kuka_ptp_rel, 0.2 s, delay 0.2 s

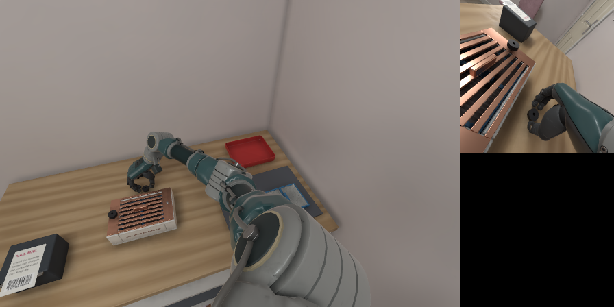R joints 37 40 -18 48 75 -65 -63, 610 -394 23, -1 0 -100, 77 64 0, 31, tips 15 23 124, 24 68 126, 6 69 126, -10 43 57, -22 42 51. Torso joints 748. Base. Head -64 44. Camera 89 -80 694, 31 -65 -69, -90 -43 0

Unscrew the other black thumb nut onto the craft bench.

PTP_REL {A1 -4.43, A2 2.80, A3 0.74, A4 12.79, A5 -11.52, A6 2.67, A7 27.12}
GRIP(43.8)
SET_index({index_x -1.0, index_y -0.2, index_z 0.0})
SET_ring({ring_x 0.1, ring_y 0.9, ring_z -0.2})
SET_little({little_x 1.1, little_y 0.1, little_z 3.3})
